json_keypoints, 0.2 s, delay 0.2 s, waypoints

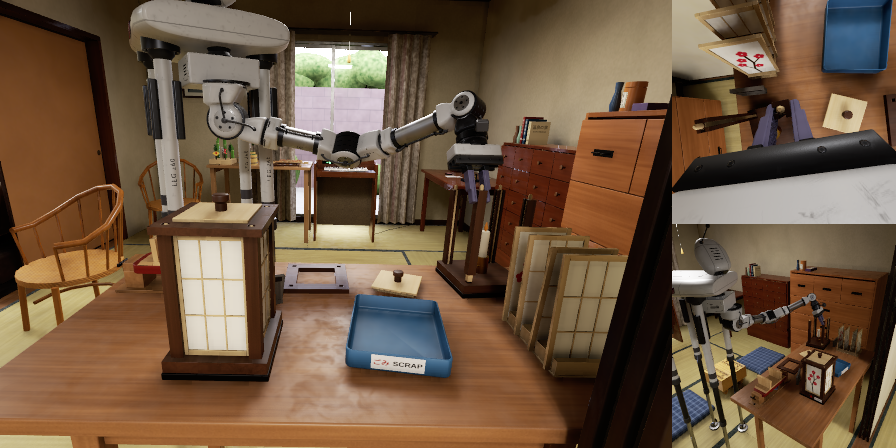R 829 398 234, 45 -20 -87, -40 -91 0, 20. Base. Camera 1342 -272 386, -83 49 -27, 50 87 3
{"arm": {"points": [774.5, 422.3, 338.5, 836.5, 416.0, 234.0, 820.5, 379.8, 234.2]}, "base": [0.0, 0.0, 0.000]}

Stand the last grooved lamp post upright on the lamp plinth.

{"arm": {"points": [776.3, 421.3, 334.5, 834.3, 406.1, 230.1, 826.2, 387.7, 230.1]}, "base": [0.0, -0.5, 0.000]}
